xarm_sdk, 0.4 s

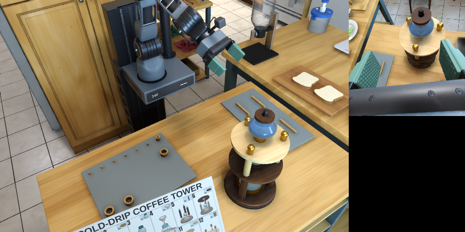R 629 38 1349, 83 27 -50, 31 -95 0, 94. Base. Camera 1201 -455 1837, -65 32 -69, 50 86 -7
arm.set_servo_cartesian([629.4, 38.1, 1348.6, 179.5, -60.2, 18.5])
arm.set_gripper_position(849)
base.move(0.0, 0.0, 0.0)

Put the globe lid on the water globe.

arm.set_servo_cartesian([616.4, 36.6, 1349.0, 179.7, -59.8, 18.4])
